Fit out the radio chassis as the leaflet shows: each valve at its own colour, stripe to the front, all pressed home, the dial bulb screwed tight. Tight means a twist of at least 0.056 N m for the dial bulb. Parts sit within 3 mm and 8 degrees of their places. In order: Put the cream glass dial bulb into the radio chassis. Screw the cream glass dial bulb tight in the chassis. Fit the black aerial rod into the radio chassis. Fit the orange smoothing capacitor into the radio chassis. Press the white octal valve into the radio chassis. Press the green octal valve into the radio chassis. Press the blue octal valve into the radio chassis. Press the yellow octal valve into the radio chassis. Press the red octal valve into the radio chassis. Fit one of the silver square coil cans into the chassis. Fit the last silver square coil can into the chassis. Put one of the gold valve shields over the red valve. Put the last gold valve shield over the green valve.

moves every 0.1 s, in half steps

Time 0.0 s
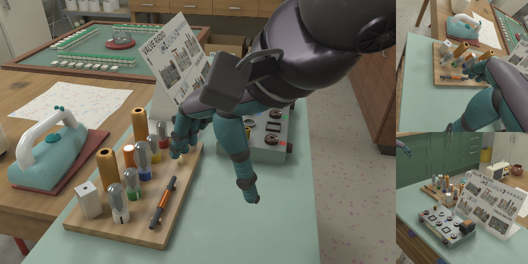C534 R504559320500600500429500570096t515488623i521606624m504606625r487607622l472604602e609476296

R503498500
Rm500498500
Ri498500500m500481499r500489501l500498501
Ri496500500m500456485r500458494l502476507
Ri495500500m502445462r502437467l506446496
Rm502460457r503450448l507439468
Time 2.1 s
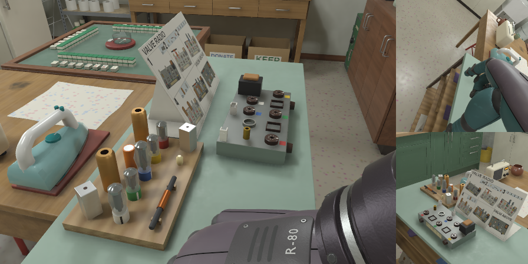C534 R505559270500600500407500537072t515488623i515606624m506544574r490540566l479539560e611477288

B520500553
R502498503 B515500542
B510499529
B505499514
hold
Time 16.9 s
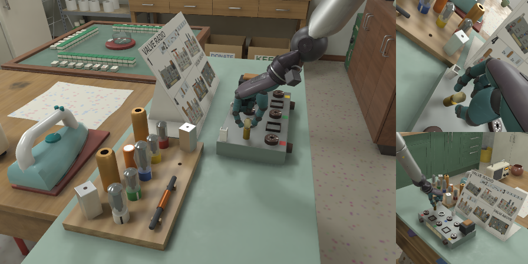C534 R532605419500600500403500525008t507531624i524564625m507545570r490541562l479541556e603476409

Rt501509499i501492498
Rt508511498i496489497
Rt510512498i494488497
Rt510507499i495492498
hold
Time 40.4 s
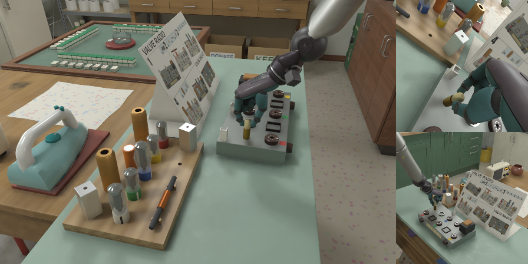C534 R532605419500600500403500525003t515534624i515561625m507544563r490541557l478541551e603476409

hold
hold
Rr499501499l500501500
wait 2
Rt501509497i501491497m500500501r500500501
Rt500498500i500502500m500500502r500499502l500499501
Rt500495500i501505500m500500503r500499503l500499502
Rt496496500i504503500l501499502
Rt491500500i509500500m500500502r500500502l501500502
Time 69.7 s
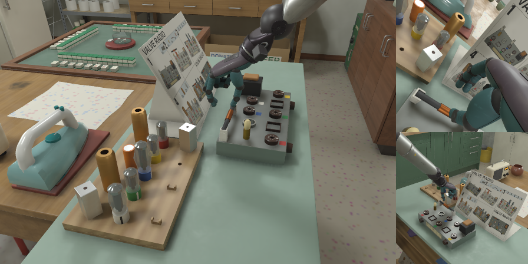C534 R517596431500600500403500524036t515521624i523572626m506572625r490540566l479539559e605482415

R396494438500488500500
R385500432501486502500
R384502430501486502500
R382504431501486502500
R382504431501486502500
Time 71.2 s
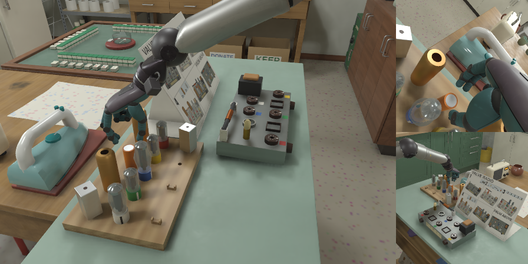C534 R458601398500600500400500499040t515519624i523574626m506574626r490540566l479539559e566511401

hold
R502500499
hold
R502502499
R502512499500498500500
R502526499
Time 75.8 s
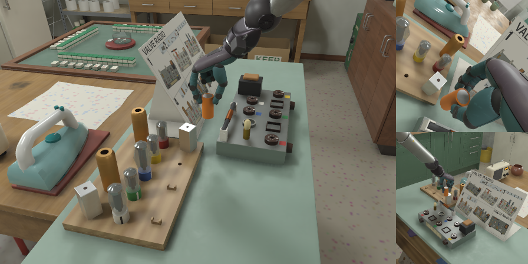C534 R509589422500600500406500534022t515528624i523565625m506565625r490542556l478542551e593473399

R628510558500518500500
R627512556500516500500
R619518553500516500500
R605528546499518498500
R578536535499518498500
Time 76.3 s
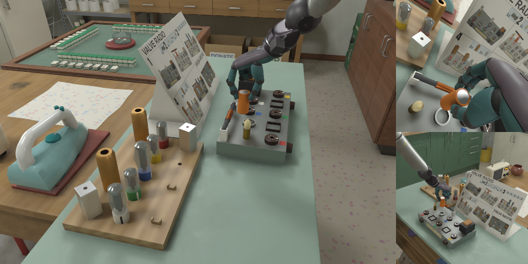C534 R532593433500600500411500545022t515528624i523565625m506565625r490542556l478542551e602468400

R546542518
R520536506502508499500
R508522503
R504510500
hold
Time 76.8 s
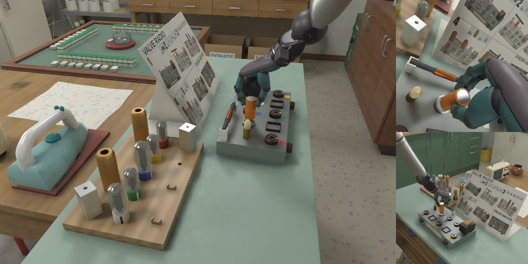C534 R536598435500600500413500549022t515528624i523565625m506565625r490542556l478542551e597470399

hold
hold
R501506497
R501512497501500502500e482508495
R501514497e478510495
R501514497
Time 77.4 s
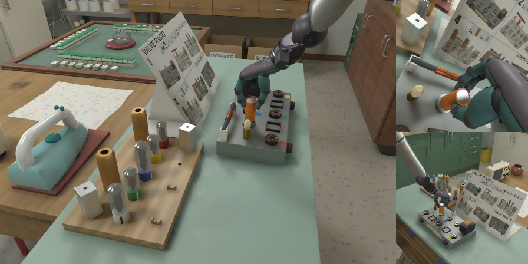C534 R536600435500600501413500549022t515528624i523565625m506565625r490542556l478542551e595471398

R502512499
R502510499
R502510499
R502508499
R502506499
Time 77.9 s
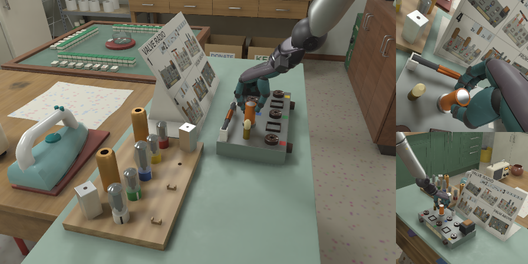C534 R536602435499600501413499549022t515529624i523565625m506565625r490542556l478542551e592472398

hold
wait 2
R502504499
R502508499
R502510499
R504512498
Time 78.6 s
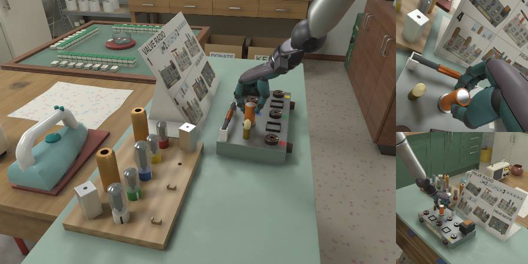C534 R536603435499600501413499549022t515529624i523565625m506565625r490542556l478542551e592473398

R504514498
R504516498
R504518498
R504518498
R504518500
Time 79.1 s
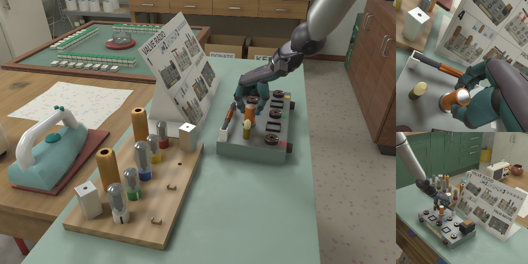C534 R536604435499600501413499549022t515528624i523565625m506565625r490542556l478542551e590474398

R502514499
hold
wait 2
R502506499
R502498499
R502496499
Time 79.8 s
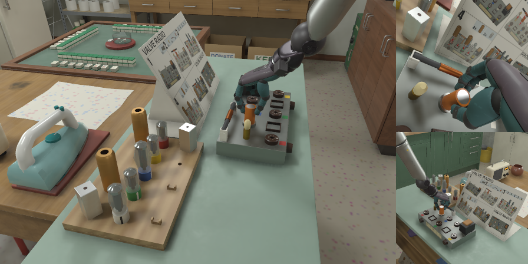C534 R536604435499600501413499549022t515528624i523565625m506565625r490542556l478542551e591474398

R502494499
R502494499
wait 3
R502498499t502519494i499490497m500490496
Rt501507499i500497499m500496499
Rt500499500i500501500m500501500
Rt500497500i500503500m500503500
Rt500496500i499505500m500505500
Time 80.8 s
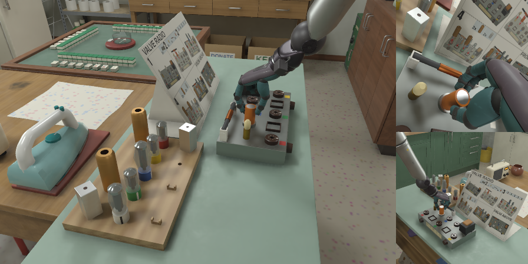C534 R536604435499600501413499549025t515526624i524567625m506567625r490542556l478542551e591473398

Rt500492500i500509500m500508500r500500503l500500503
Rt500494500i500505500m500506500r500499504l500499503
Rt500497500r500498507l501498506
Rl500499503
Rr500499505l500500503
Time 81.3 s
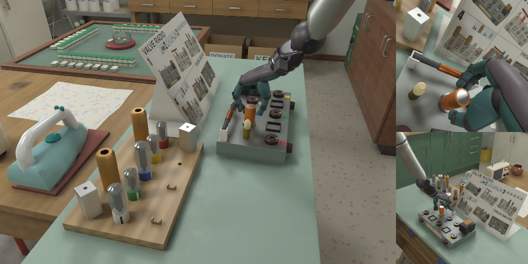C534 R536604435499600501413499549040t515519624i523574625m506574625r490540563l479540556e591473398

Rr500500502l500500502
Rr500500502
hold
Rl500500501
hold
R502488499l501499501
R502468499
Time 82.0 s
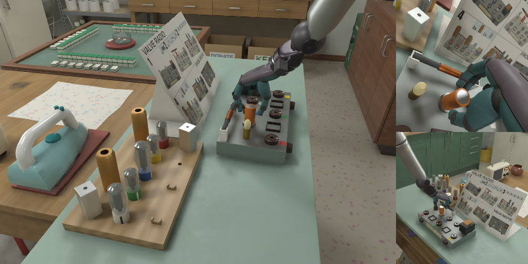C534 R536604435500600501413499549039t515519624i523574625m506574625r490540566l478540559e591473398

R492454488504496500500t500499500i500502500m500501500
R475452470510490498500
R452462443514484496500
R428472421514484496500t500499500
R415480407516484497500
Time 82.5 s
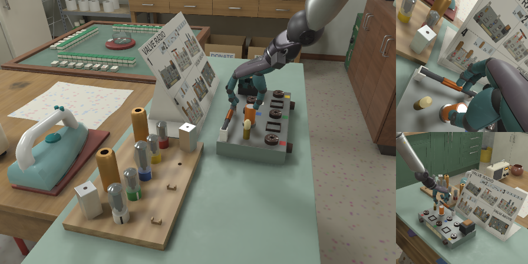C534 R530596428501600506410498543042t515519624i523576625m506575625r490540566l479539560e589468388

R407486398516486497500
R403488395518484496500
R402490393518482496500
R402490393520482495500
R400488394518482496500
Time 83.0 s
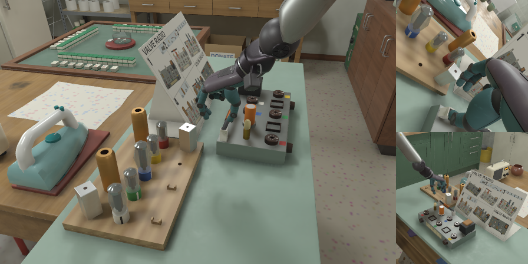C534 R510594408502598518405496532042t515518624i523576625m506575625r490540566l479539560e573470362

R402490393520482495500
R402490393518482496500
R402492393520482495500
R403490395518482496500
R403490395518480496500
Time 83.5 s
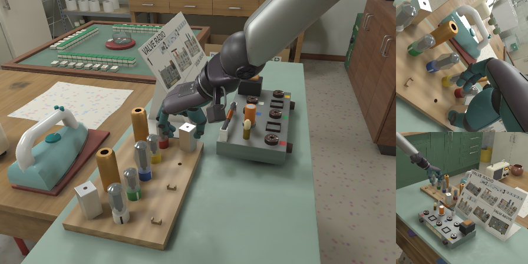C534 R490592387503595531402496520042t515518624i523576625m506575625r490540566l479539560e566477337

R403490395518480496500
R403490395518482496500
R403492395516484497500
R407494398516484497500
R411496402516484497500e479562459
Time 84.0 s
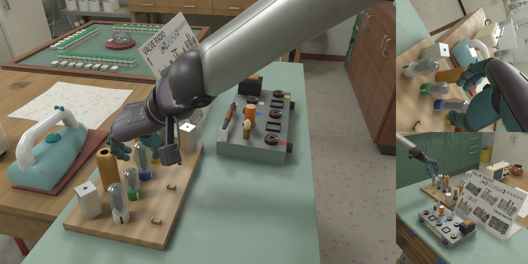C534 R470591367501591542400498507042t515518624i523576625m506575625r490540566l479539560e563488322

R428502421516486497500
R453512447513488499500
R478516475508490498500
R493512490504494500500
hold
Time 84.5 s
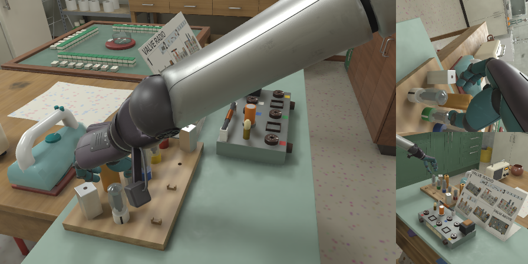C534 R460593356499587550400500499042t515518624i523576625m506575625r490540566l479539560e560497317

hold
hold
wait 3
R503498503
R503498505
hold
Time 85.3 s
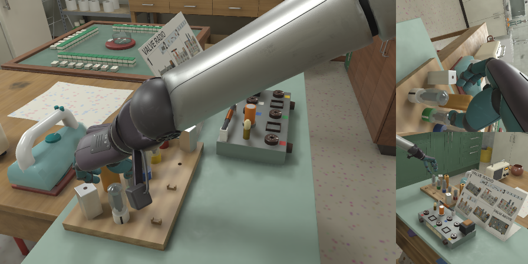C534 R460593356499587550400500499042t515518624i523576625m506575625r490540566l479539560e560497317

hold
hold
hold
R503516501
R503532501
R503548501499500498500
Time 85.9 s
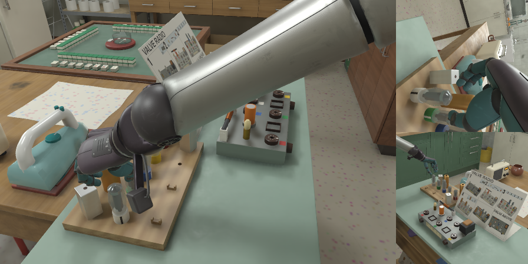C534 R460596357499587550400500499042t515518624i523576625m506575625r490540566l479539560e559498317

R501552502i500501500
R503550503t501507499i500498500m500497499r500500499l500500499
R503542503t500502500m500498500r500501500l500501500
R503526501t501509499i500496500m500496499r500500499l500500499
Rt500498500i500501500m500501500r500500501l500500501
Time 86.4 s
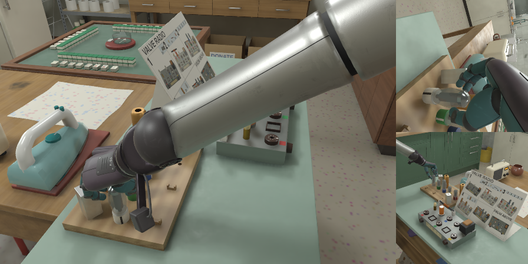C534 R460605357500587550400501499033t516524624i523573625m506572625r490540566l479539559e557505316

Ri500500501m500501500
Rt499501501i500496501m500496501
Rt500502501i500496500m500496501
Rt500504500i500494499m500495500r500500499
Rt500504500i500494500m500494500
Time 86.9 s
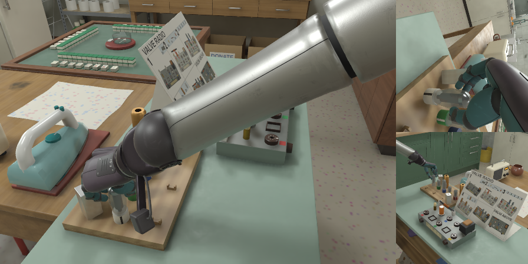C534 R460605357500587550400500499029t515524624i524569625m506569625r490540566l479539560e557506316

Rt500504500
Rt499500500i500499500m500499500
Rt501511497i499496498m500496497r500500499l500500499
Rt502523493i499491497m499491496r500500497l500500497
Rt503530489i498486495m499486494l501500497
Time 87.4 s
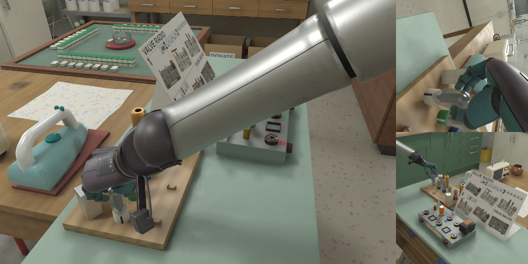C534 R460605357500587550400500499025t515527624i524567625m506566625r490540564l479539558e557506316

Rt503528490r500500497
Ri498485495m500486494r500500497l501501498
Rl501500498
Rr500500497l500500498
Ri498485496r500500497l500500498
hold
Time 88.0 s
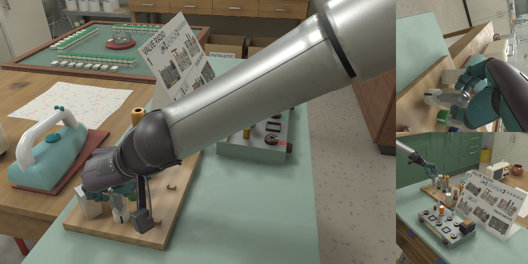C534 R460605357500587550400500499024t515527624i524567625m506566625r490540560l479540555e557506316

R503488501r500501498l500501498
R503468501
R503444501500498500500
R503424501500494500500r499501499l500501499
R511410510500488500500
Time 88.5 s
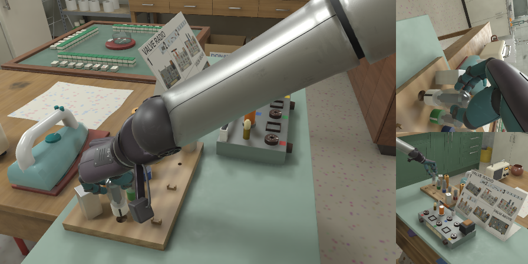C534 R460598356499587550400500498024t515527624i524567625m506566625r490541557l479541552e558500317

R523398527500478500500
R541404551500472500500r500501499l500501499
R563426579500470500500
R578456598500472500500
R586478610500474500500
